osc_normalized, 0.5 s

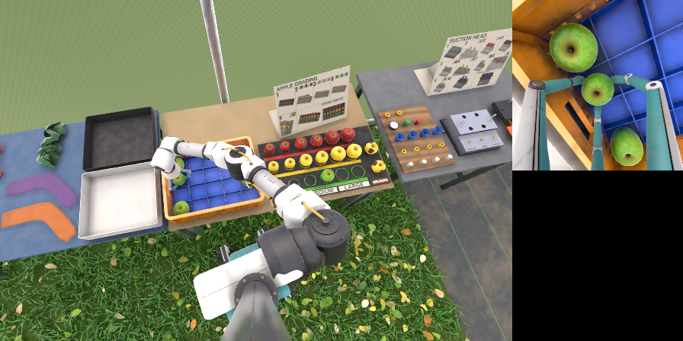R 568 183 45, 10 4 -99, -92 -39 -11, 58, tips 0 -35 198, 30 17 198, -31 18 199. Base. Camera 30 -24 1253, 33 -14 -93, -39 -92 0

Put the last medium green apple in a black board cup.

[0.002, -0.063, 0.300, 0.000, 0.000, 0.000, 0.52, 0.000, 0.017, -0.007, -0.030, -0.017, -0.014, 0.033, -0.018, -0.013, 0.000, 0.000, 0.000]
